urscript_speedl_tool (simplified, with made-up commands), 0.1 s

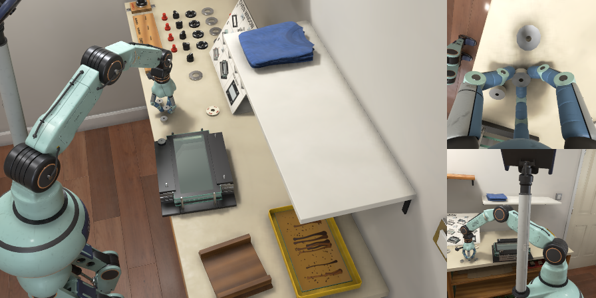R -273 1471 1603, 0 100 0, 97 0 22, 22, tips 0 -19 146, 16 9 146, -17 9 146. Base. Camera 1491, -2 73 68, 100 3 0

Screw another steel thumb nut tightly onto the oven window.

speedl(in_tool([0.005, -0.007, -0.166, 0.00, 0.00, 0.00]), a=5)
rq_move(242)
set_thumb([0.000, 0.000, 0.000])
set_index([0.000, 0.000, 0.000])
set_middle([0.000, 0.000, 0.000])
set_base([0.000, 0.000, 0.00])
